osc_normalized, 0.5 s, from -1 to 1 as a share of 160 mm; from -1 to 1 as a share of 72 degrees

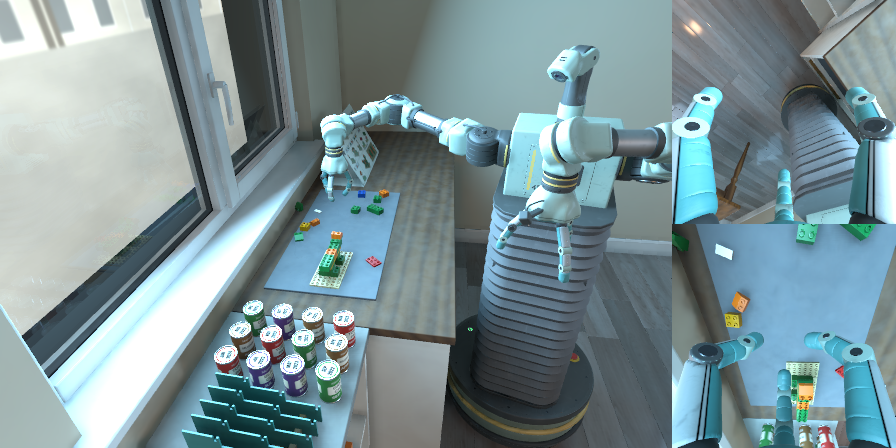R 149 -693 168, 1 -5 -100, 34 94 -4, 54, tips 0 -35 147, 30 18 147, -30 18 147. L 511 -15 319, 0 0 -100, 0 -100 0, 142, tips 0 82 147, 71 -41 147, -71 -41 147. Base. Camera 1325 -52 841, -75 -41 -51, -44 89 -7

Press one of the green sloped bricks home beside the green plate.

[-0.548, -0.542, -0.069, -0.137, -0.233, -0.615, 0.25, 0.000, 0.000, 0.000, 0.000, 0.000, 0.000, 0.000, 0.000, 0.000, -0.003, 0.000, 0.001, 0.000, 0.000, 0.000, -1.00, 0.000, 0.000, 0.000, 0.000, 0.000, 0.000, 0.000, 0.000, 0.000, 0.000, 0.000, 0.000]
